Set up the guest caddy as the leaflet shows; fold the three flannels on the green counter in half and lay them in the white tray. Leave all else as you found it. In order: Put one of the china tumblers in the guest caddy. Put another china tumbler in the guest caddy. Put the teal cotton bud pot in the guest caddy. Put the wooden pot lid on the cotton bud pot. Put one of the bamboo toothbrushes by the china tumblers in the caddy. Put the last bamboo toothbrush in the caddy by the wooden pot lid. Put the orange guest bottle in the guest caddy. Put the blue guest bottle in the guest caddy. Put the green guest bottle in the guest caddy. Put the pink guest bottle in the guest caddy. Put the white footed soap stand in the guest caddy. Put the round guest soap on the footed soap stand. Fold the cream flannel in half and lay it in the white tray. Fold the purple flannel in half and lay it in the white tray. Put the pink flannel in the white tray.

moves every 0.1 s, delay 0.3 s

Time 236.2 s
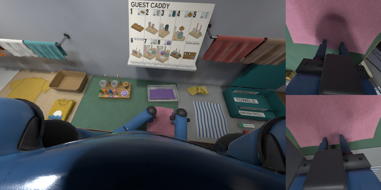C562 R567721302500600499510501600040e550647226 L515721307500600500490500400042e453649258

L500502500500500500496
hold
hold
R500501500500500500495 L500502500500500500496
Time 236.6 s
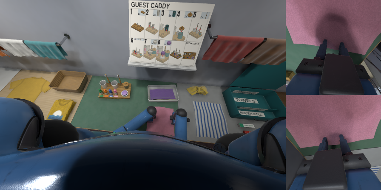C562 R567722303500600500510500600039e550648227 L515722307500600500490500400040e454649258

hold
hold
hold
hold
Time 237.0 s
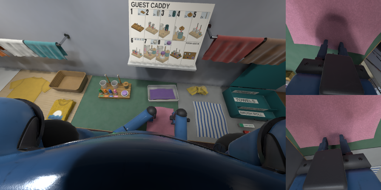C562 R567722303500600500510500600039e550647226 L515722307500600500490500400036e454649258

hold
R500501500500500500494 L500502500500500500492
hold
hold
hold
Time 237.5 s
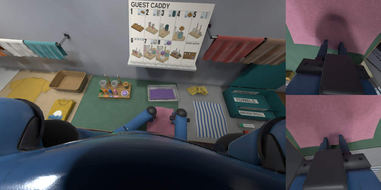C562 R567722303500600500510500600030e550647226 L515722307500600500490500400036e453649258

hold
hold
R500501500499500501493 L500502500500500500494
hold
R500501499500500500500
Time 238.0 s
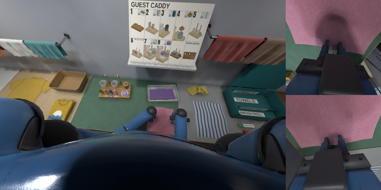C562 R567722303500600500510500600030e550647226 L515722307500600500490500400029e453649258

R500501499500500500504
R500501500500500500507
hold
R500501500500500500494 L499502500500500500493
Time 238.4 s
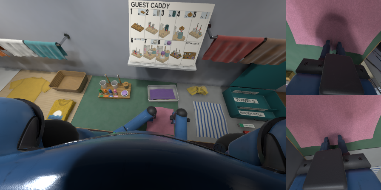C562 R567722302500600500510500600023e550647226 L515722307500600500490500400024e453649258

hold
L499502500499500500493
hold
L500502500500500501500
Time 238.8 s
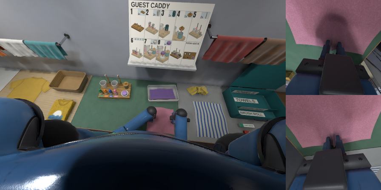C562 R567722303500600500510500600018e550647226 L515722307500600500490501400024e453649258

hold
hold
R500501500499500500493 L499502500500500500493
hold
